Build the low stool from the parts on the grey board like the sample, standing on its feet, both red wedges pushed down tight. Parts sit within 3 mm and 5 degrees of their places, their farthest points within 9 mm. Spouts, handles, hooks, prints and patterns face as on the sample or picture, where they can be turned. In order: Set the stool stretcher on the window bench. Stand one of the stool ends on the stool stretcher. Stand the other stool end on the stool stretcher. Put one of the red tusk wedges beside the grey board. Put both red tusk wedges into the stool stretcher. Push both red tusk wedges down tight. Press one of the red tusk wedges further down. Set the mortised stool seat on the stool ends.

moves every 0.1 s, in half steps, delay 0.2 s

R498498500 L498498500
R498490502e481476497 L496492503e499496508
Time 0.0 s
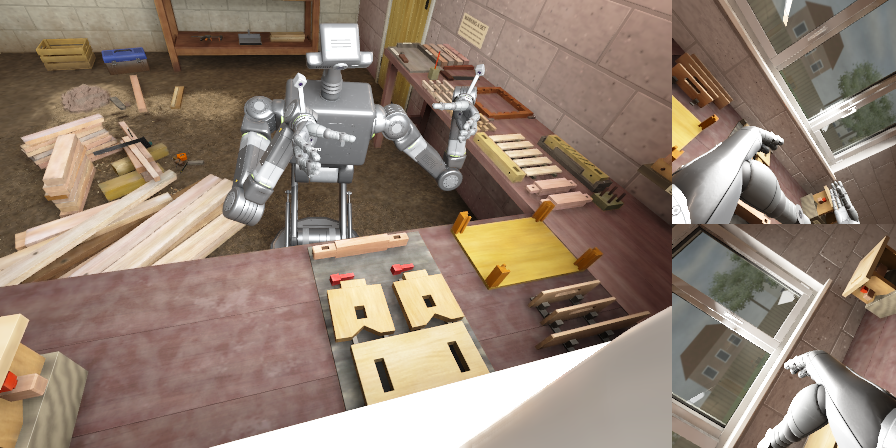C547 R509597391577486438437497422096t515488623i521606624m504606625r487607622l472604602e449667414 L593607454416489447447492585096t515512623i521394624m504394625r487393622l472396602e628689495

R497474507498500500500e459444499 L497476507e497482521
R495454509e459428507 L497456509498500498500e495464531
R495442509e476432516 L497442507e498452535
R497438505e491442518 L496438503e500444535
R498446498e491448520 L498444500e499446531
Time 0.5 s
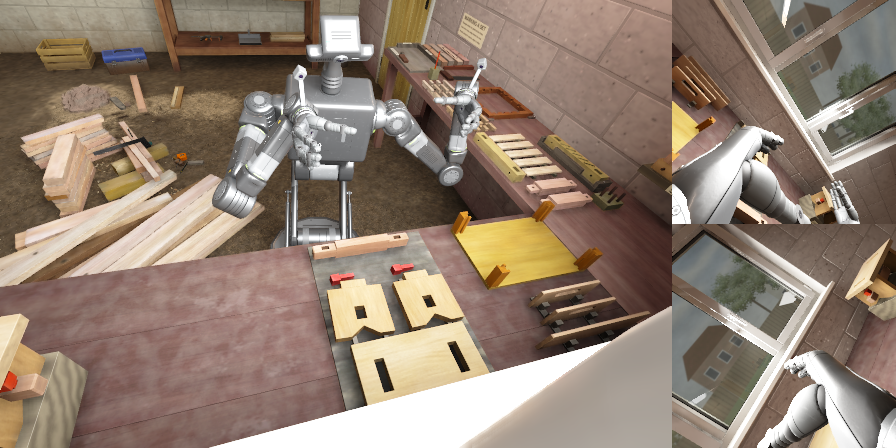C547 R509590392577485438437496422096t515488623i521606624m504606625r487607622l472604602e443656415 L592600455416489447447493585096t515512623i521394624m504394625r487393622l472396602e628682500

R499454494e489454520 L499452496e494454527
R497466492502500500500e487462520 L497462494502500502500e488464524
R497478494e485474521 L497474494e484476523
R497494496 L497490496e487492516
hold
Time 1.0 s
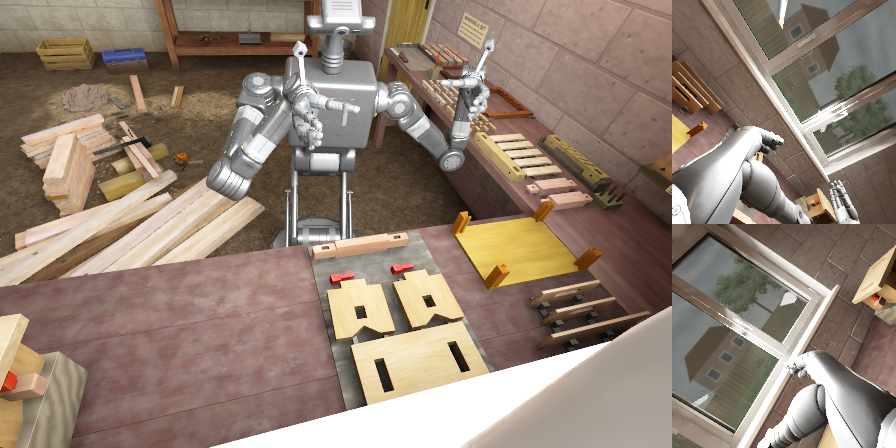C547 R509579392577486438437497422096t515488623i521606624m504606625r487607622l472604602e440645420 L593589455416489447447492585096t515512623i521394624m504394625r487393622l472396602e626671506

hold
hold
hold
B500499501
B503491508
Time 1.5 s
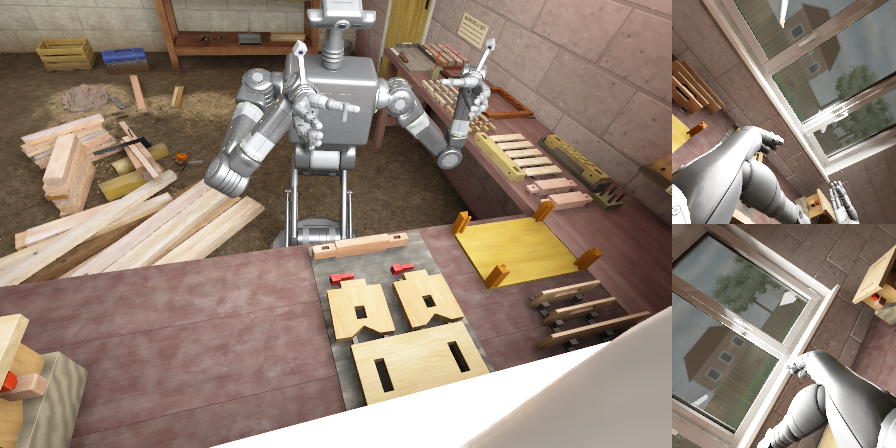C547 R510580391577486438437497422096t515488623i521606624m504606625r487607622l472604602e439645420 L593590454416489447447492585096t515512623i521394624m504394625r487393622l472396602e625672507

B507477520
B513462533
B516453541
B518449545
B516453542
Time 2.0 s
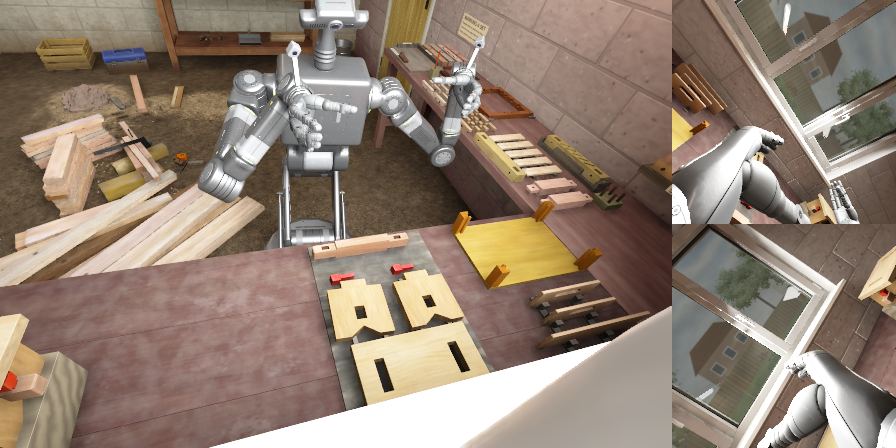C547 R506579387582486445444497417096t515488623i521606624m504606625r487607622l472604602e433645409 L583589457421489440440492580096t515512623i521394624m504394625r487393622l472396602e612671512

B513462533
B507478519
hold
hold
hold
